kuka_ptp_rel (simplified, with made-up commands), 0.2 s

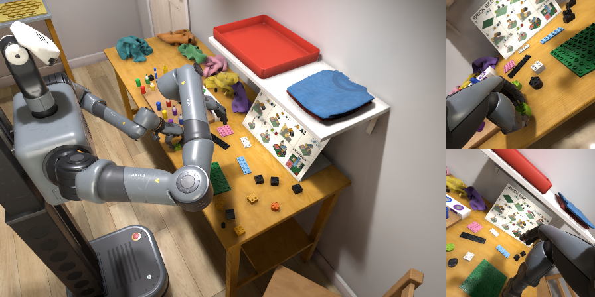R joints 78 57 -51 114 -116 93 -112, 504 -43 308, 0 0 -100, 100 0 0, 96, tips 17 -13 122, 29 106 123, 6 107 125, -18 107 121. L joints 5 53 -49 131 2 -75 70, 442 162 25, 0 0 -100, -100 -7 0, 23, tips 17 -29 123, 26 -69 124, 6 -69 124, -13 -40 64. Torso joints 611. Base. Camera 194 -824 1045, 30 62 -72, 90 -43 1

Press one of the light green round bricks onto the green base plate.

L: PTP_REL {A1 0.59, A2 -0.09, A3 0.49, A4 1.27, A5 0.87, A6 -1.67, A7 -0.38}
L: GRIP(8.3)
L: SET_thumb({thumb_x -0.8, thumb_y 1.0, thumb_z 0.3})
L: SET_index({index_x 0.0, index_y 1.5, index_z -0.2})
L: SET_middle({middle_x 0.0, middle_y 1.4, middle_z -0.3})
L: SET_ring({ring_x -0.1, ring_y 0.0, ring_z -2.6})
